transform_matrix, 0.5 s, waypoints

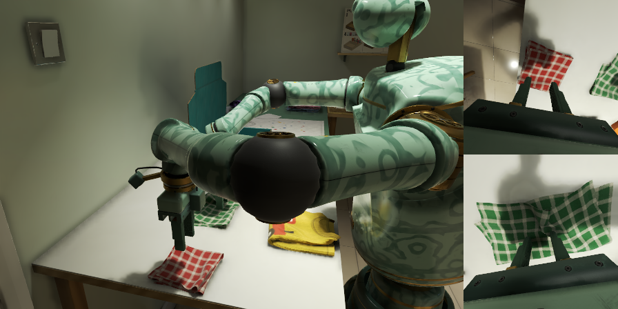R 524 -9 799, 0 0 -100, 2 -100 0, 38. L 519 270 870, -1 -1 -100, 0 -100 1, 38. Base. Camera 284 767 1266, 24 -90 -37, -97 -26 0
right matrix: 1.000 0.016 0.003 0.524 0.016 -1.000 0.004 -0.009 0.003 -0.004 -1.000 0.799; gripper: 0.038
left matrix: 1.000 -0.002 -0.010 0.519 -0.002 -1.000 -0.007 0.270 -0.010 0.007 -1.000 0.870; gripper: 0.038
base: 0.000 0.000 0.000

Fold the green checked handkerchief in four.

right matrix: 1.000 0.013 0.007 0.530 0.013 -1.000 0.006 -0.008 0.007 -0.006 -1.000 0.824; gripper: 0.046
left matrix: 1.000 -0.002 -0.009 0.519 -0.002 -1.000 -0.007 0.270 -0.009 0.007 -1.000 0.870
